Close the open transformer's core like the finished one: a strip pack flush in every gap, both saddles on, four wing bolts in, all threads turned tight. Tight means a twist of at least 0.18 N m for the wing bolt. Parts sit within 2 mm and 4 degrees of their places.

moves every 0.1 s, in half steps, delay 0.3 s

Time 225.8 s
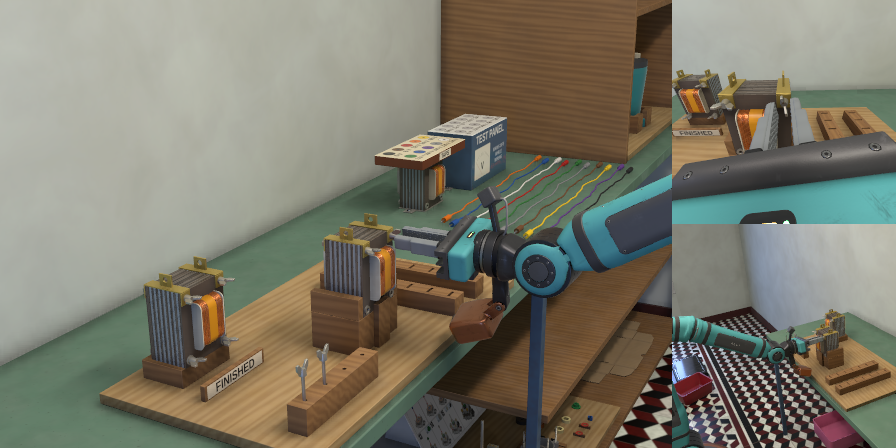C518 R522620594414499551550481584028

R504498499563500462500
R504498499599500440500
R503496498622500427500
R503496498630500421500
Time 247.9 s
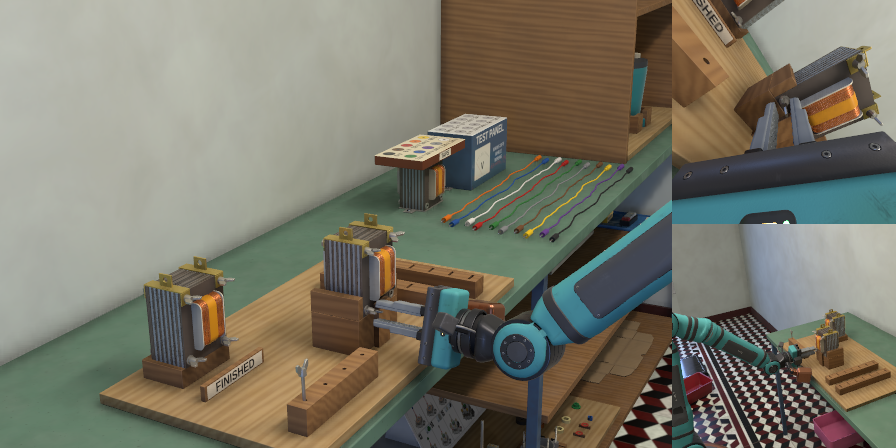C518 R512643577414500552516405526034

R502498499578500452500
R502496499610500435500
R502496499625500425500
R503496501633500422500
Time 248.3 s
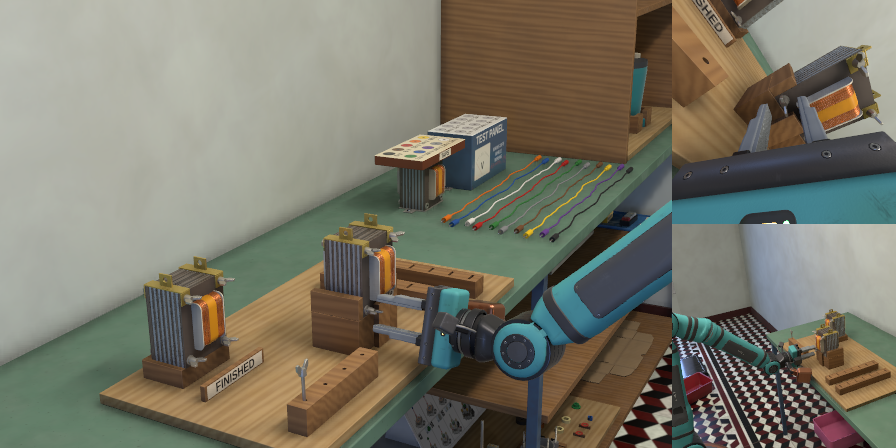C518 R512643577414500552511402518034

R503498501634500419500
R503498501635500421500
R502498499635500421500
R502498499635500421500
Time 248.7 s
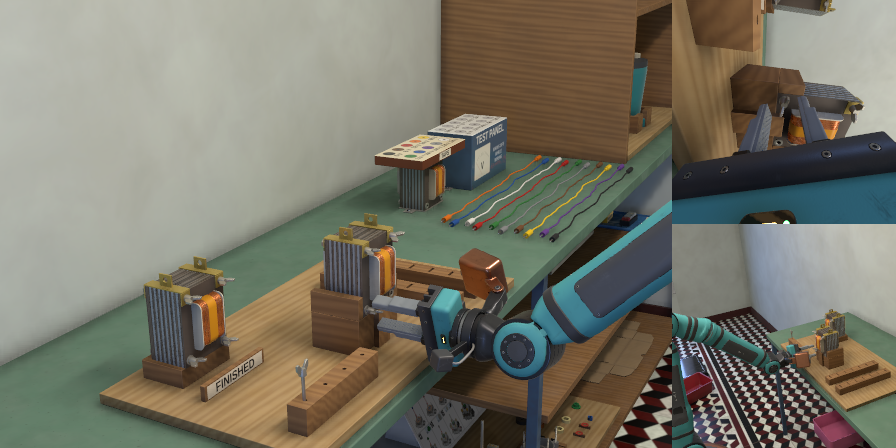C518 R512643577414500552477410463034

R502498499634500419500
R502498499634500419500
R502496499634500419500
R502496499634498419500
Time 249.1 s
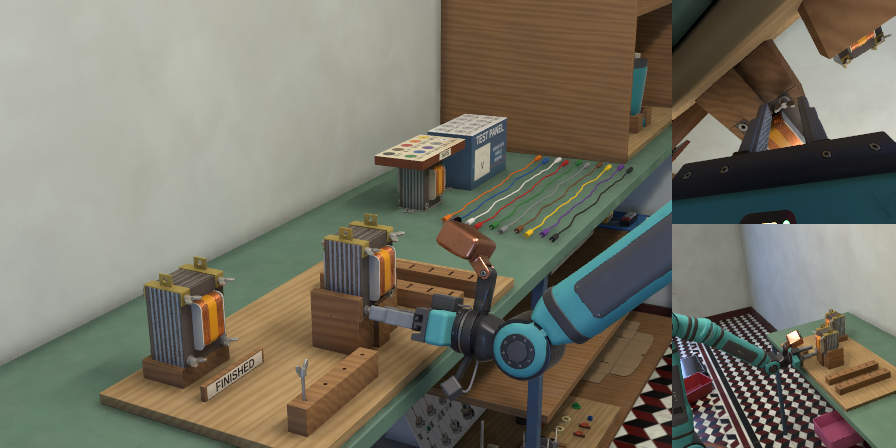C518 R512643577414500552449482416034

R503498501627498423500
R503498501593498444500
R503498501555500467500
hold
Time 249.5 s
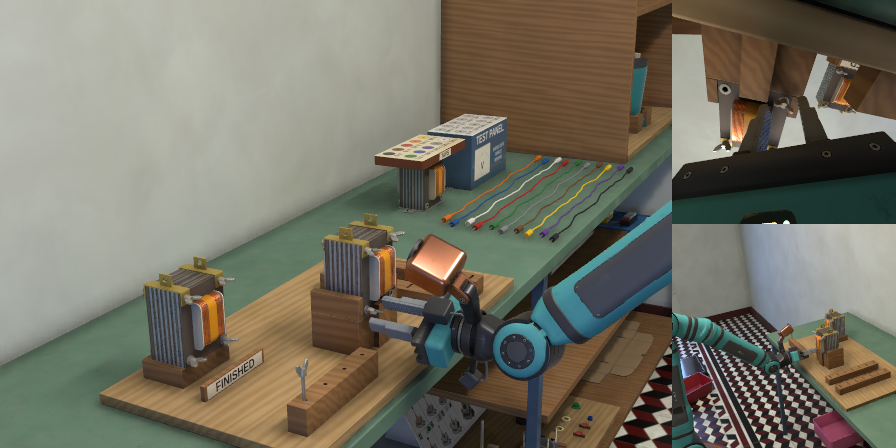C518 R512643577414500552456553427034

hold
hold
hold
R502496499500500500495
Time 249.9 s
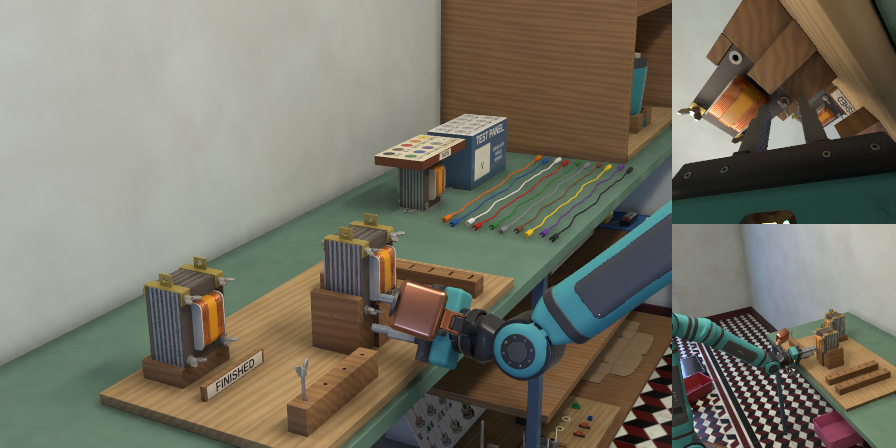C518 R512643577414500551473586456034

hold
hold
hold
R503498501500500500471
hold
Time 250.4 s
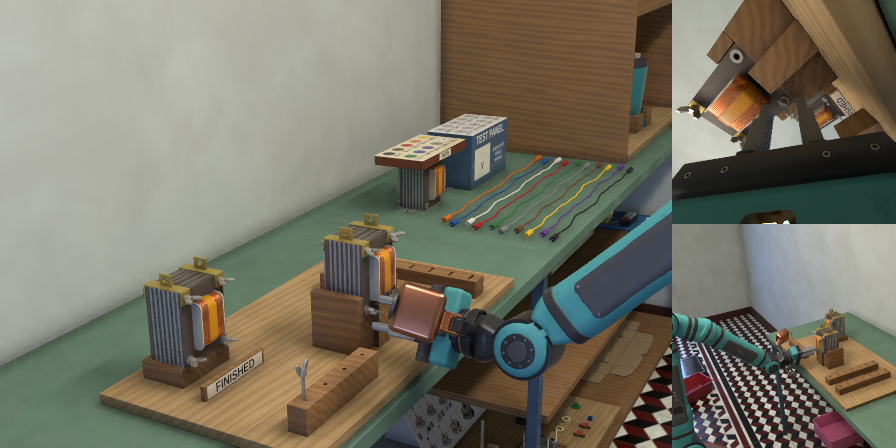C518 R512643577414500552474586457029

hold
hold
R502498499493500504500
R502498499459500525500
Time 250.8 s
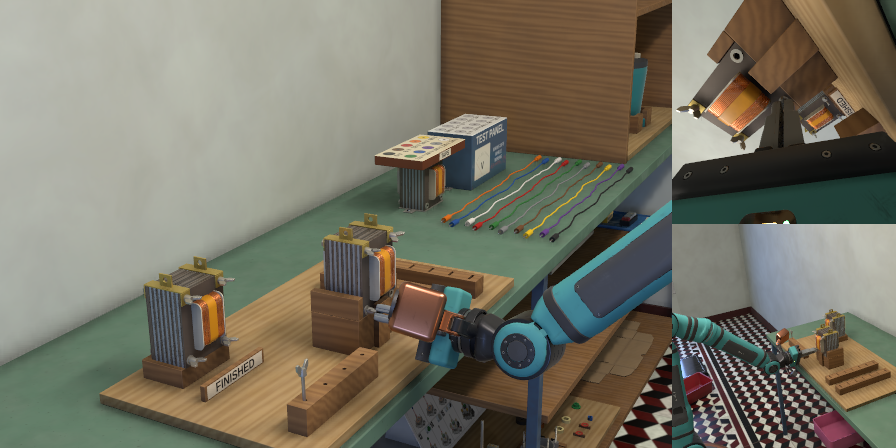C518 R512643577414500552474586457002

R502498499422500548500
R502498499391500567500
R502498499375500575500
R503498501370500579500
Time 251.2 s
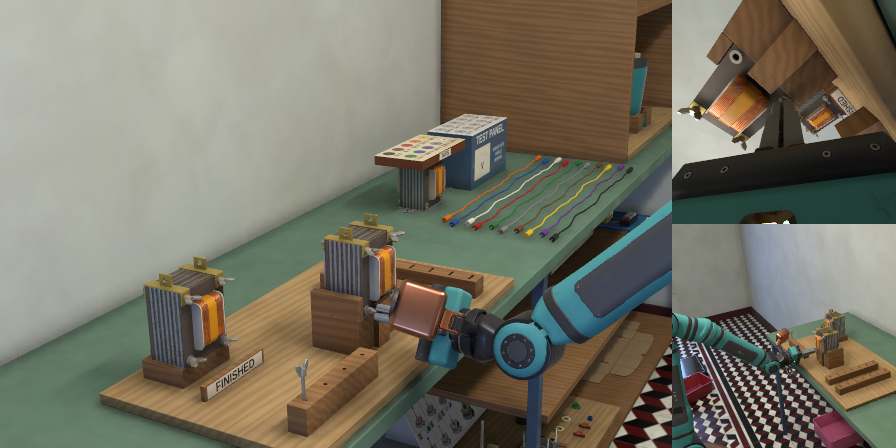C518 R512643577414500552469580449002

R501498502366500581500
R501498502366500581500
R501498502365500579500
R503498501365500579500
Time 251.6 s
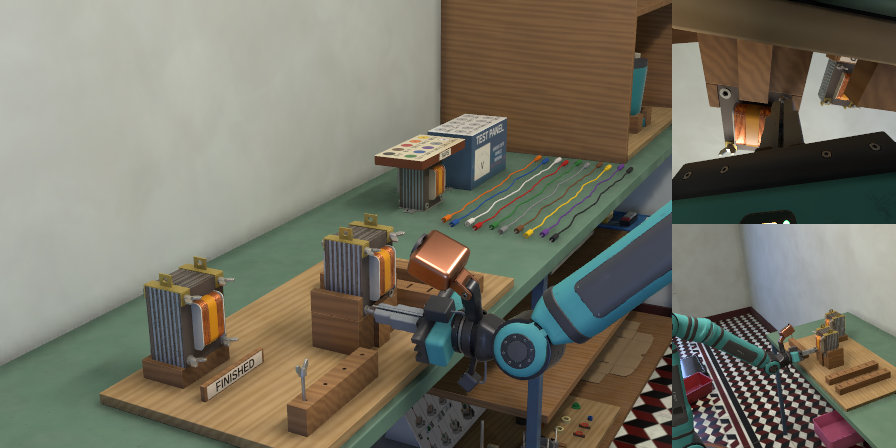C518 R512643577414500551451527417002

R503498501365500579500
R503498501365502579500
R501498502365500579500
R501498502365500579500
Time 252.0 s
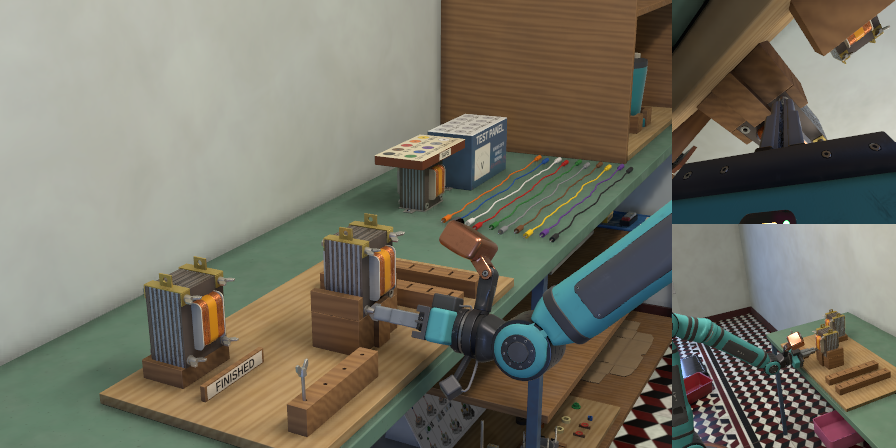C518 R512643577414499551460438432002

R501498502372500575500
R503498501405500555500
R503498501444500531532
hold
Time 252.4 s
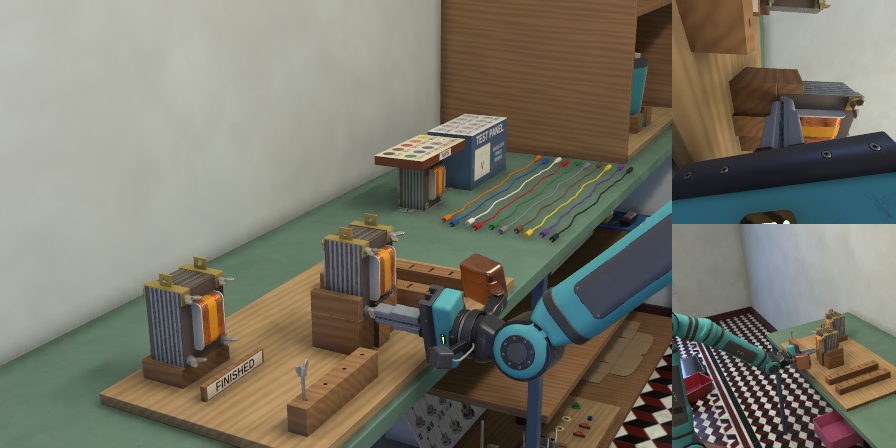C518 R512643577414499551492401485002

hold
R502496499498500501500
R502496499505500497500
R502498499540500477500
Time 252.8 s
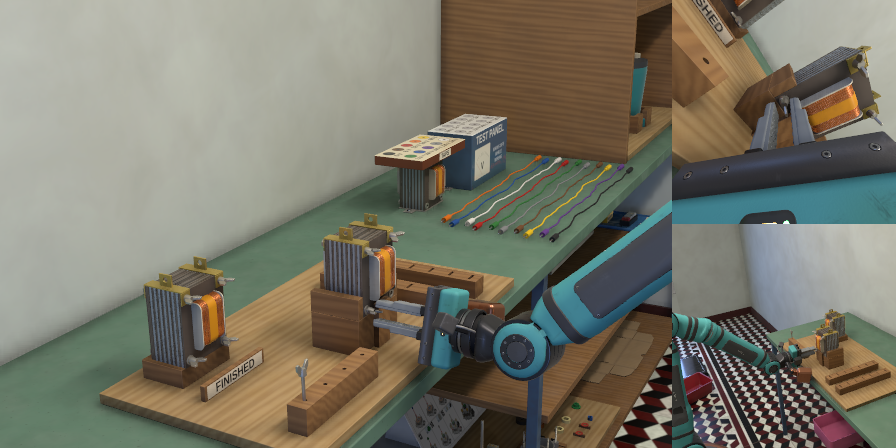C518 R512643577414500552516405526028

R503498498579500453500
R503498498610500435500
R503498501625500425500
R503498501630500421500
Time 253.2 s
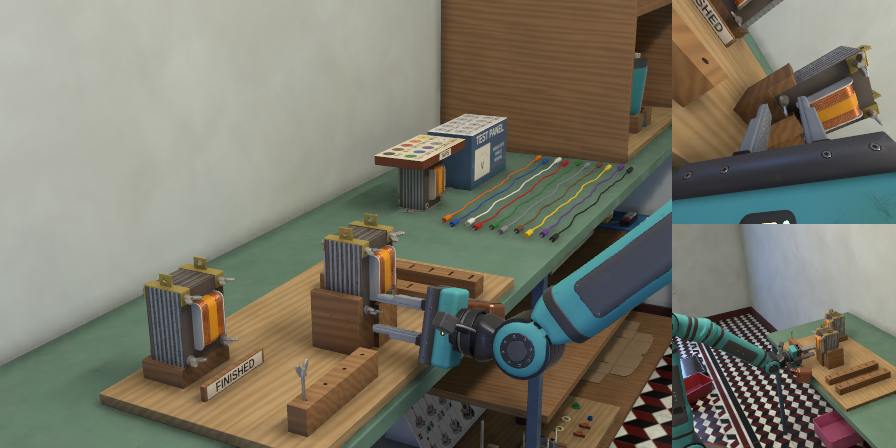C518 R512643577414500552513404523034

R503498501634500419500
R502496499635500421500
R502496499635500421500
R502496499635500421500
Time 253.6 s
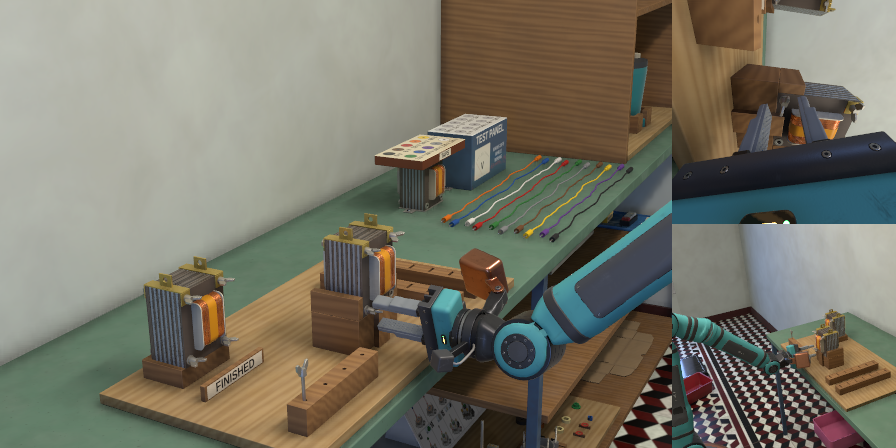C518 R512643577414500551477410463034

R500498500634500419500
R500498500634500419500
R500498500634500419500
R503498501634498419500
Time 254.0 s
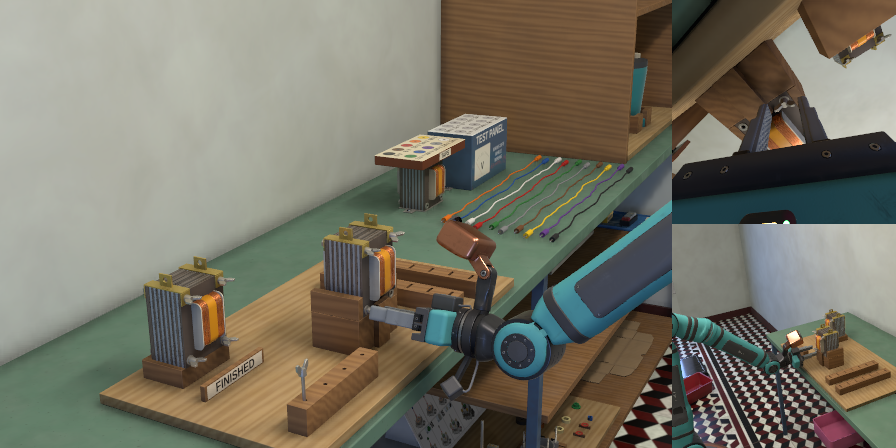C518 R512643577414500552450472418034

R503496501627498423466
R503496501594498443500
hold
hold
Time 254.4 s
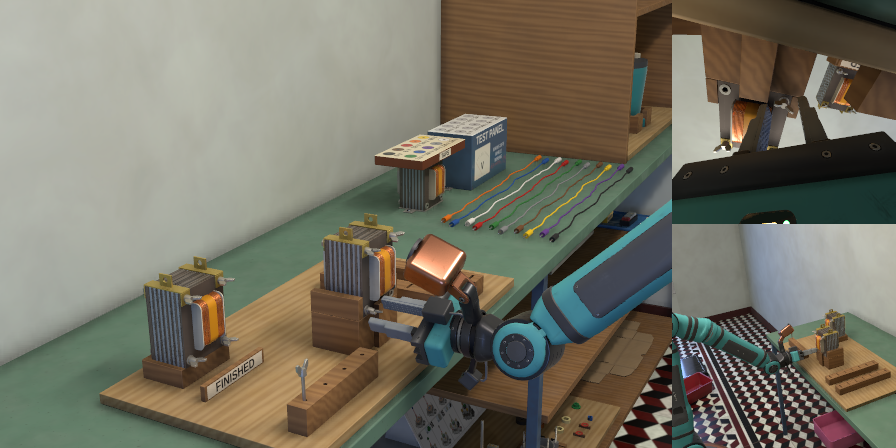C518 R512643577415500552456553427034

R502498499500500500500
R502498499462500523500
R502498499423500547500
R502498499391500567500
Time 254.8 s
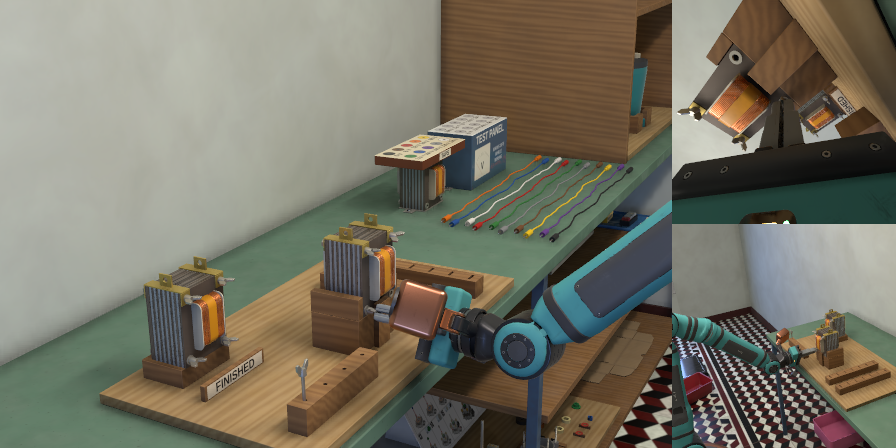C518 R512643577414500551474586456002

R502498499375500575500
R502498499368500580500
R503496501366500581500
R503496501366502581500
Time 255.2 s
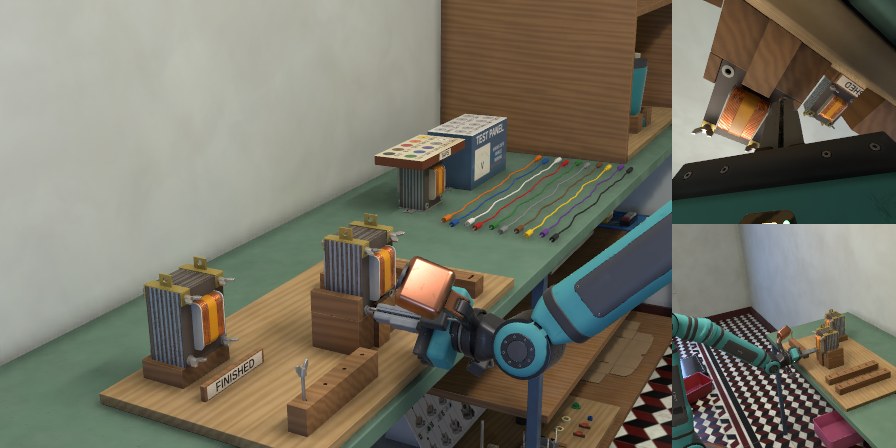C518 R512643577414500551460563433002

R503496501365502579500
R503496501365502579500
R503496501365500579500
R503498501365500579500
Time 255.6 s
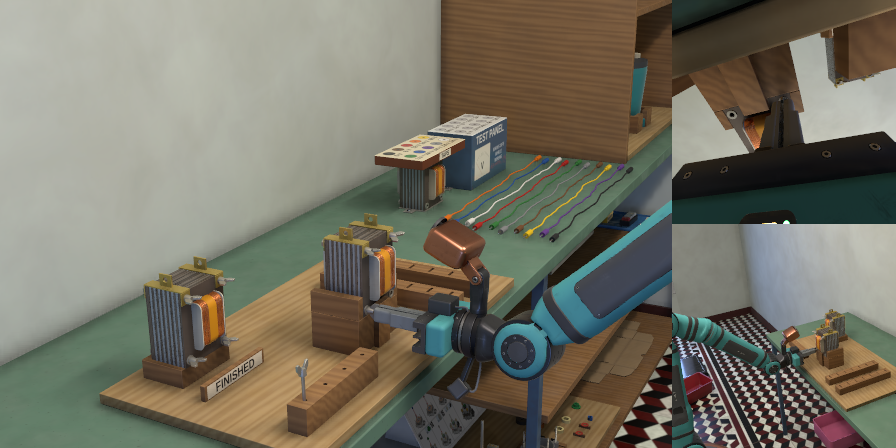C518 R512643577414499551450485415002

R501498502365500579500
R501498502365500579500
R503498501373500577500
R503498501406500557500
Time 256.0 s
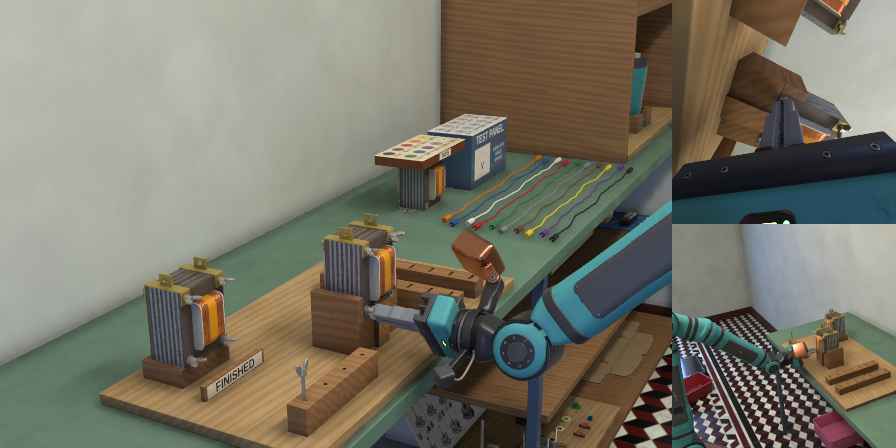C518 R512643577414500551472417452002

R503498501445500533532
hold
hold
hold
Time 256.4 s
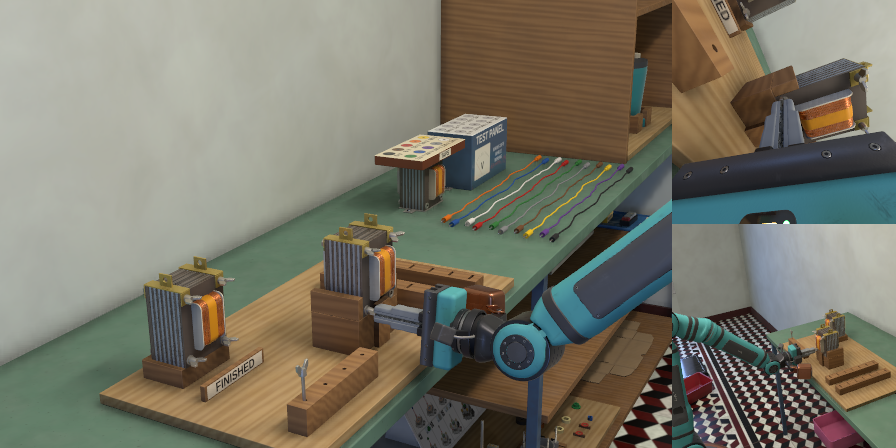C518 R512643577414499551511402516002

R502498499507500496500
R503498501539500476500
R504498499577500453500
R504498499609500433500
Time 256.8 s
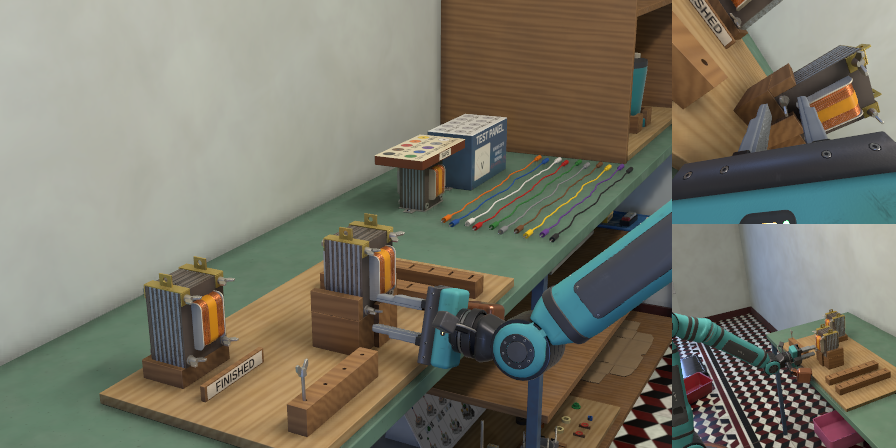C518 R512643577414500551516405526034

R503496498625500425500
R502496499633500422500
R502496499635500421500
R502498499635500421500
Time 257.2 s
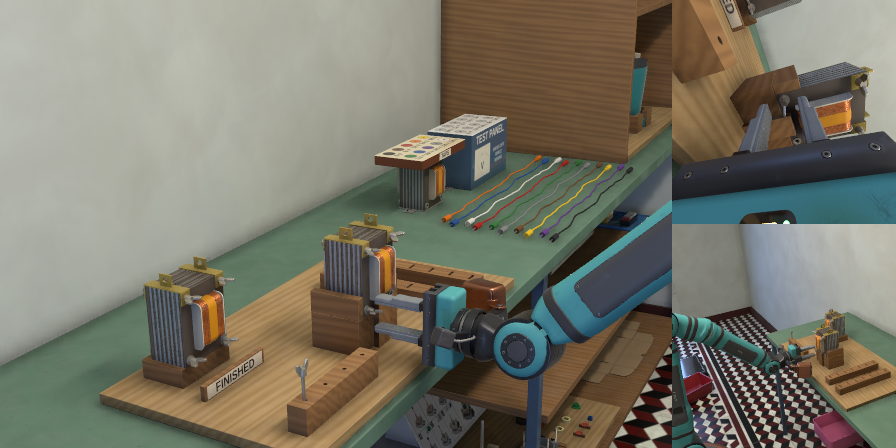C518 R512643577414500551497400496034

R502498499635500421500
R500498500635500421500
R500498500634500419500
R501498502634500419500
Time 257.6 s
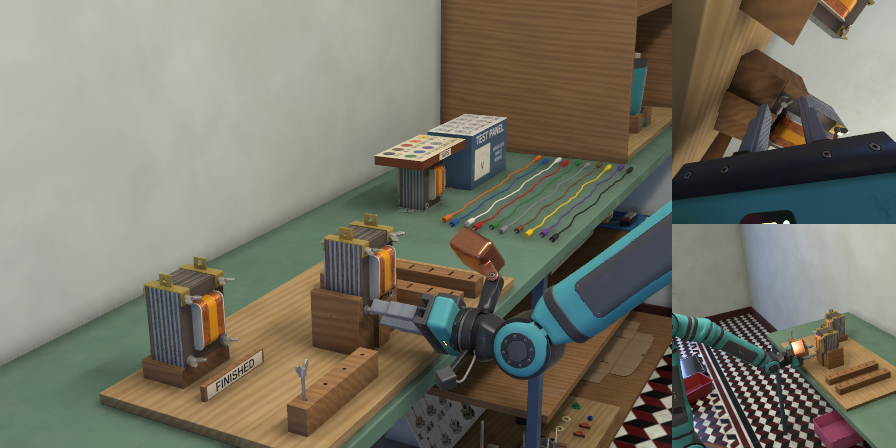C518 R512643577414500552460436434034

R503498501634500419500
R503496501634498419500
R502496499627498423500
R502496499593498444500
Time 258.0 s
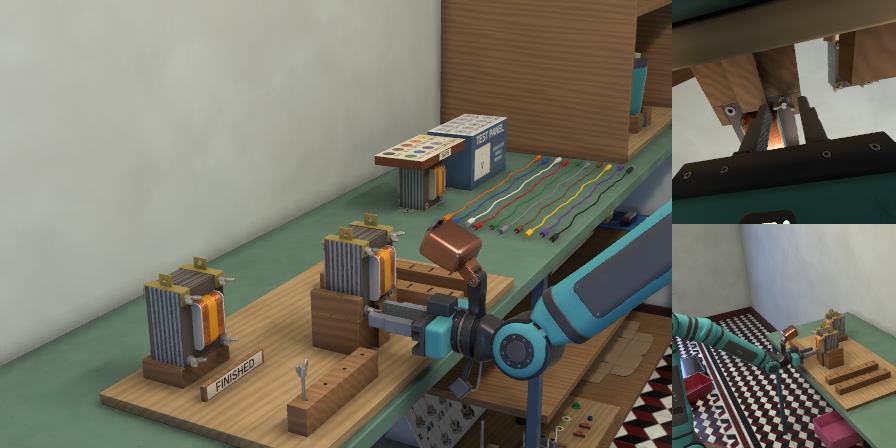C518 R512643577414500552449514415034

R502498499555500467500
hold
hold
hold
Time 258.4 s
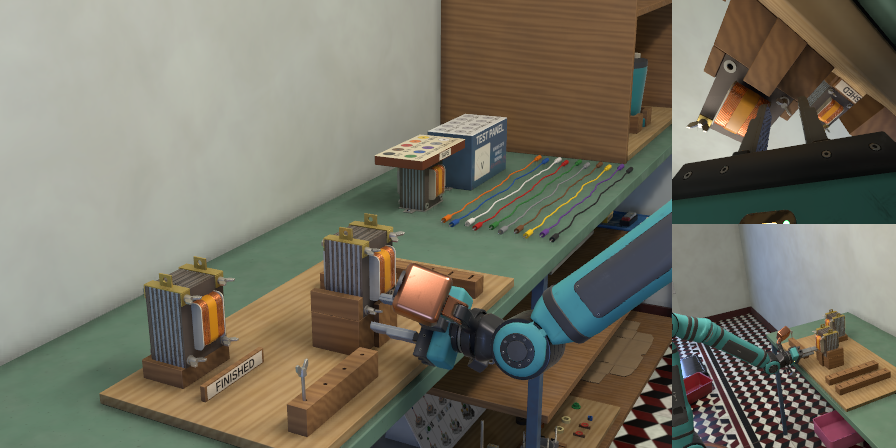C518 R512643577414500551469580448034

hold
R502496499500500500495
R503496501
hold
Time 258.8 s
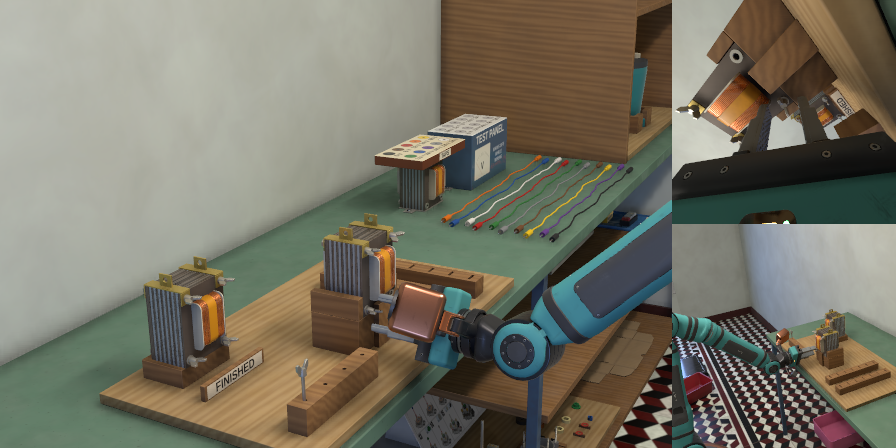C518 R512643577414500552474586457034

hold
R503498501498500501471
hold
hold
hold
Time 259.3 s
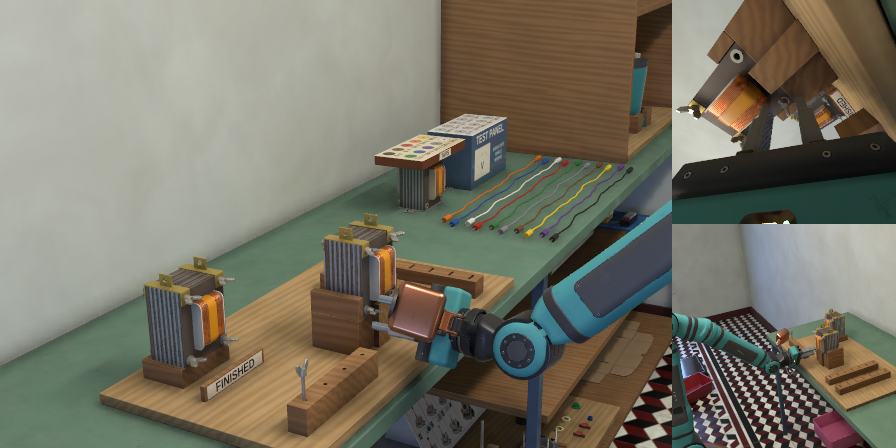C518 R512643577414500552474586457019

R502498499495500503500
R502498499461500524500
R500498500423500547500
R500498500391500567500
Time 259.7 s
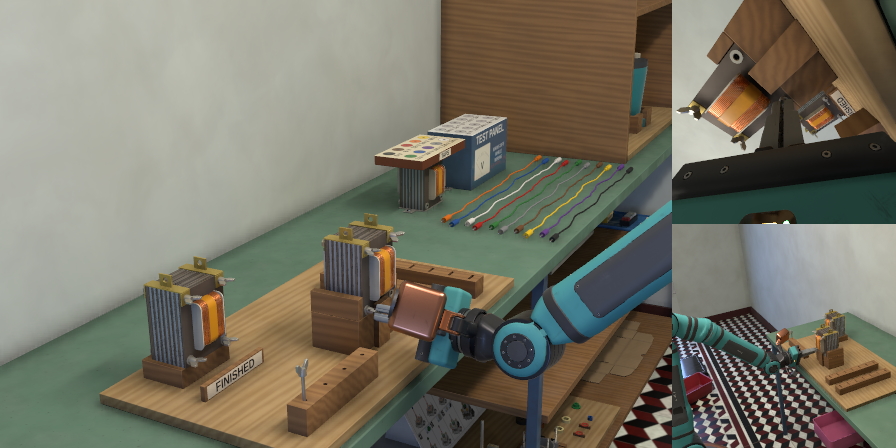C518 R512643577414500552474586456002

R501496502375500575500
R501496502370500579500
R501496502366500581500
R501496502366502581500
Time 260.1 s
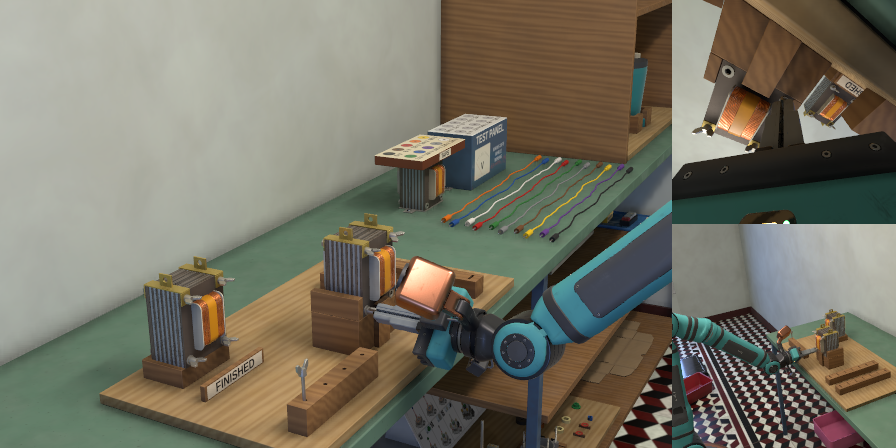C518 R512643577414500551460563433002

R501496502366502581500
R501496502365502579500
R501496502365500579500
R501496502365500579500
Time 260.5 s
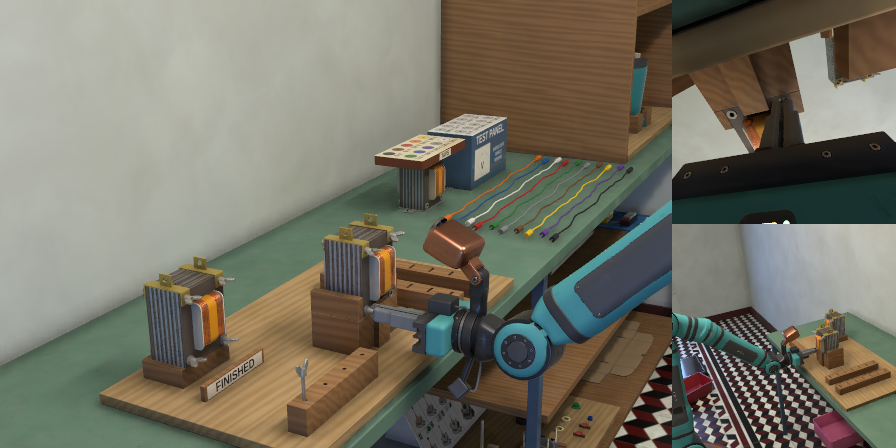C518 R512643577414500551451475417002

R501496502365500579500
R502498503365500579500
R502498503370500576500
R502498503406500557500
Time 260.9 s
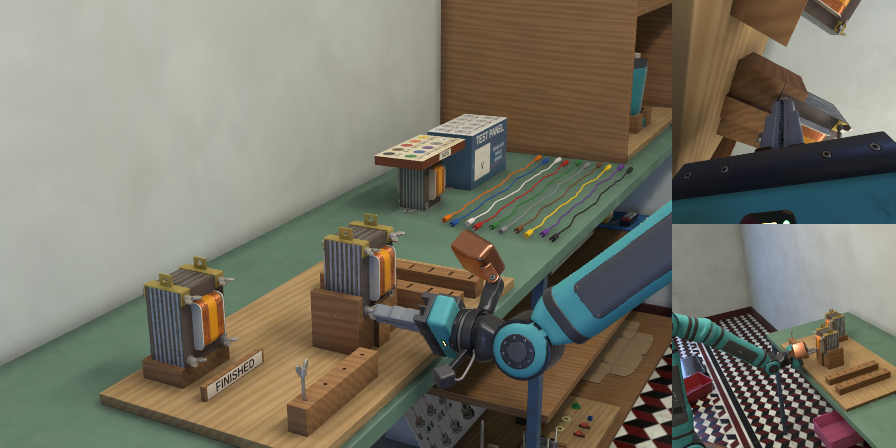C518 R512643577414500551472417452002

R502498503443502534532
hold
hold
hold
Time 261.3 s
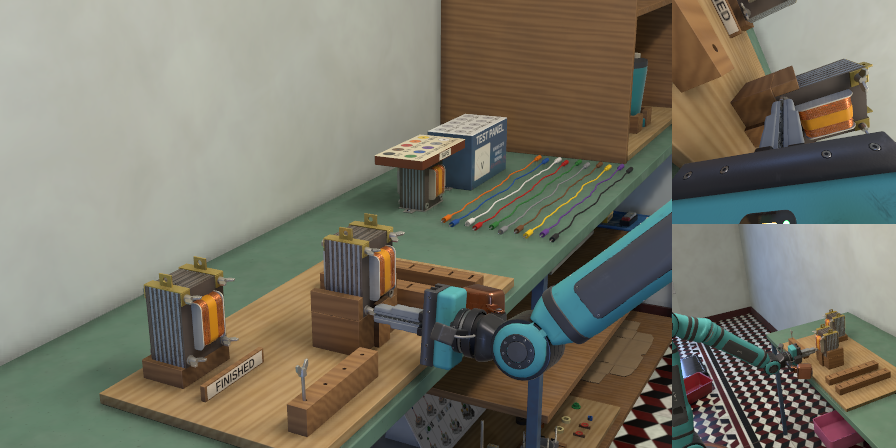C518 R512643577414499551510402516002

hold
hold
hold
hold
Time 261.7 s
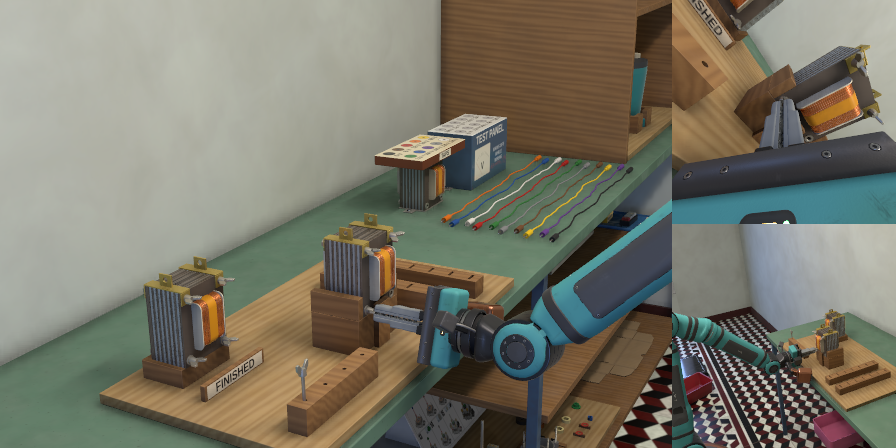C518 R512643577414499551517405527002

R503498498507500496500
R503498498539500476500
R505498497578500452500
R503496498609500433500
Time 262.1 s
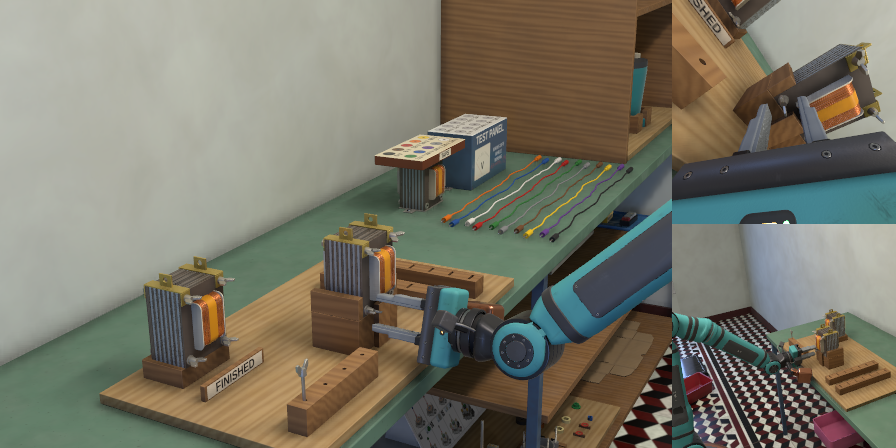C518 R512643578414500552516405527034

R503496498627500423500
R502496499633500422500
R503498501635498421500
R503498501635500421500
